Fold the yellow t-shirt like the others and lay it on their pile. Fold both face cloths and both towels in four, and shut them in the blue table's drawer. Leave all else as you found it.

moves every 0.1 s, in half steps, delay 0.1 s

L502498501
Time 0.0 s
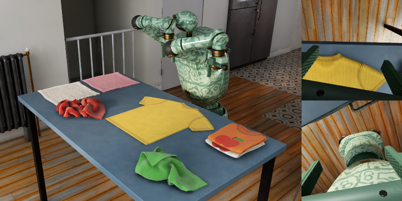C523 R523645753500600499453501588110e475597807 L580645660500600499547499412110e523614699

hold
R502498501 L511500499501500498500
L521500499502500492500e504514482
L537500497506500489500e509522467
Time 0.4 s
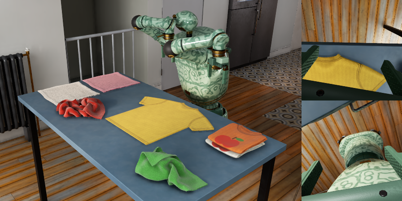C523 R523644753500600499453501588110e475597807 L582645660503600500547499412110e524615697

L551498498507500483500e514528456
L565494500511500480500e520534445
L575490503512502475500e528542438
L585484509516500469500e537554430
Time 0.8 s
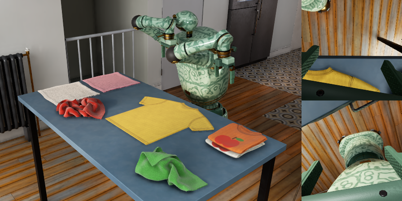C523 R523645753500600499453501588110e475598807 L595644660517598508546499411110e528622686

L594474516521498467500e550560424
L600462524526498464500e563562422
L599448532531496464500e576566421
L592434540534494460500e587566427
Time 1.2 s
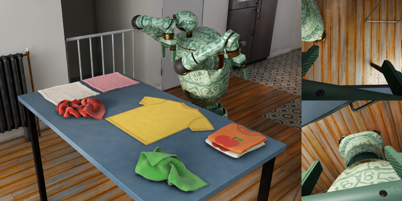C523 R523644753500600499453501588110e475597807 L616636664541588526548503412110e541634669

L583420548538490460500e600566431
L566406555542486461500e614560440
L548394560545482464500e623552449
L525384560547478465500e631540460
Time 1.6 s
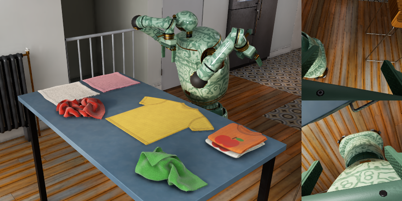C523 R523644753500600499453501588110e475597807 L630617675558561554559514420110e565646656

L500382559546472467500e638528471
L474388555543466472500e640514482
L454400550537460476500e637500494
L436416542530456480500e629490504
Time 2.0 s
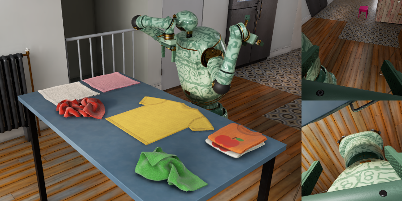C523 R523644753500600499453501588110e475597807 L627596686554532578576521439110e586650652

L424436532520456483500e622474512
L419454524511460485500e610462519
L419464518503464484500e590446521
Re498502499 L418474513499468483500e572440523
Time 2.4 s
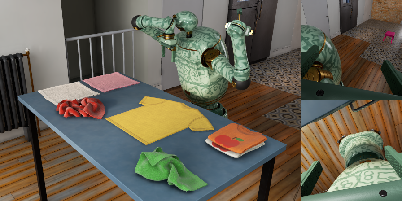C523 R523644753500600499453501588110e475598807 L609582692527515595594515471110e616641655

L421482510497474484500e557438525
L429488506494478486500e539436521
L438494503494482487500e527440519
L445498501493486489500e516448516
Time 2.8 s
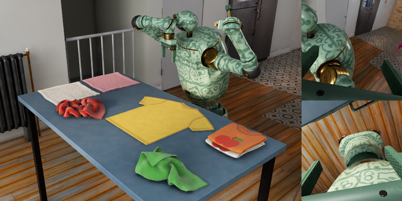C523 R523645753500600500453501588110e475598807 L593580693513516598599504487110e626628660

L457500503494490492500
L470500503496494492500
L481500500497496495500
L491500501
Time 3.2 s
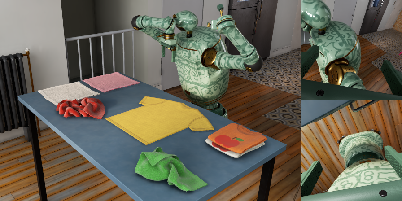C523 R523644753500600500453501588110e475598807 L585580694509518598600498492110e627621662

hold
hold
L502498501498500499500
hold
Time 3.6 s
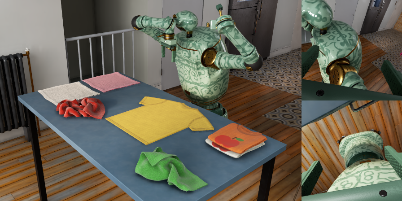C523 R523644753500600500453501588110e475598807 L585580694508519598600497492110e627621662

B501501501
B503504504
R500500500 B505508508
B508512513
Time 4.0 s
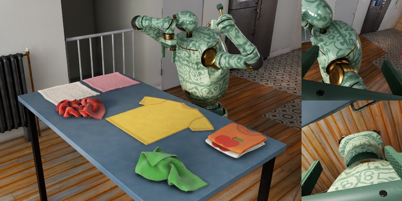C523 R523644750500600499452501588110e474598803 L586580692507519598600497493110e628620660

B511516517
B513519520
B515523523
B518526526
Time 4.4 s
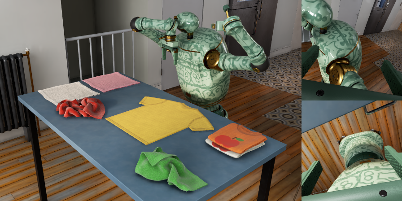C523 R525645739500600499448501585110e474598792 L591580683502519598600497498110e633620655

B520529530
B521531532
B522533534
L502500501 B522534535
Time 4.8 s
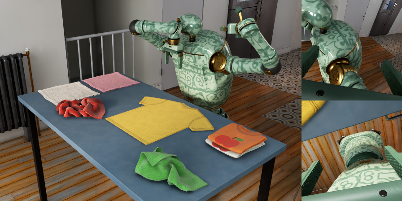C523 R530645714500600500439501579110e474598759 L601580666492519598600497508110e648620641

B523535537
B524536537
B524537537
B524536537
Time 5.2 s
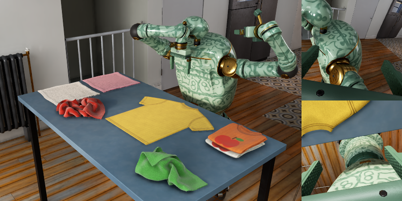C523 R539645689501600500431501572110e478598727 L615580648482519596598497519110e664621629

B523535537
B522534535
B521532533
B520530531
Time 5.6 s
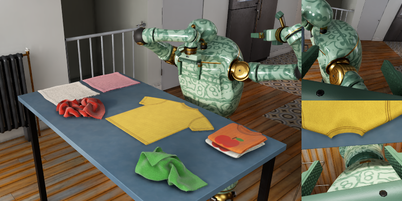C523 R550645666500600500423501564110e485598698 L629580634471519594595497530110e680621620

B519527528
B517525525
B514521522
B512518519
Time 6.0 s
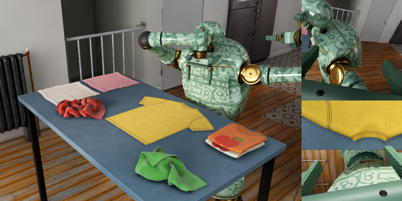C523 R559645649501600500419500558110e492598676 L641580624464519591593497537110e693621614

B510514515
B507510510
B504506506
hold
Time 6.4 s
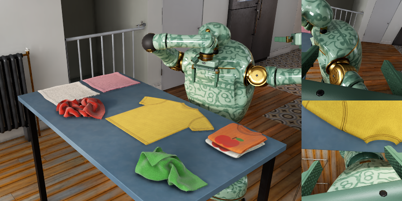C523 R564645643500600500417500555110e495598667 L646580620461519590592497540110e698621612

hold
hold
hold
hold
R485500489499502502460
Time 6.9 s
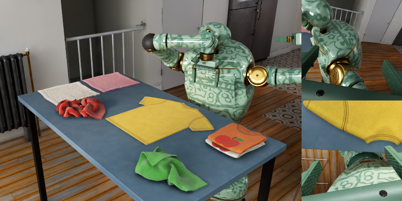C523 R564645643501600500417501555110e495598667 L646580620461519590592497540110e698621612

R469500473497504501460
R450500454497506503467
R436500444494508504500
R432500438494508504500
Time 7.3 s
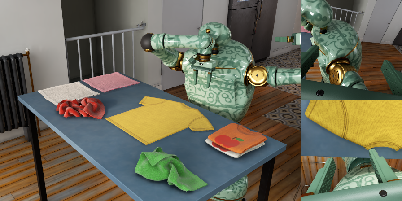C523 R556645635499600498419500558060e492598670 L646580620461519590592497540110e698621612

R430500437494510504500
R430500437494510504500
R432502436494510506500
R433504434494510506500
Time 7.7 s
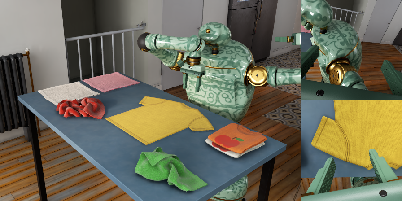C523 R541645622496600495423500564060e489598672 L646580620461519590592497540110e698621612

R433504434494510506500
R433504434492510506500
R433504434491510508500
R434508432491508508500
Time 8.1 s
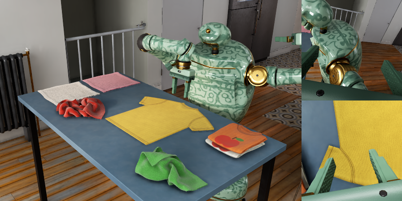C523 R526646608492599491428500570060e489599671 L646580620461519590592497540110e698621612

R435514433491506510500
R437520434491504510500
R439526434491504510500
R442532433490506511500
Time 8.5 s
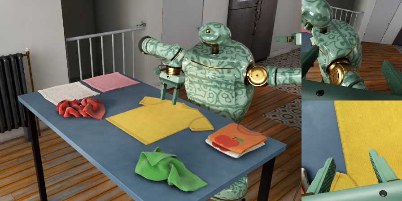C523 R512650593485598486431500573060e492603666 L646580620461519590592497540110e698621612

R444538434490504511500
R445542436490504511500
R450542440491504510500
R462536450491504508500
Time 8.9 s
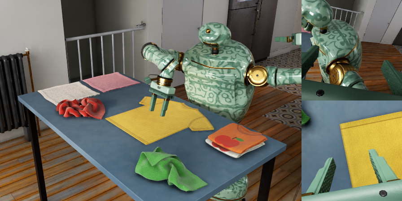C523 R500659579478596481434499575060e496611659 L646580620461519590592497540110e698621612

R474526464494502506500
R487514481
R498504493497500501500
hold
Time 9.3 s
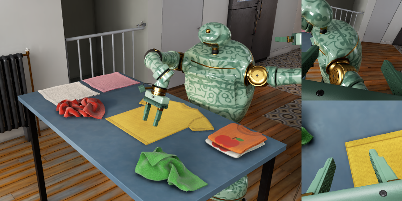C523 R495663573474594479435500576060e499615656 L646580620461519590592497540110e698621612

hold
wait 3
R501498503
hold
hold
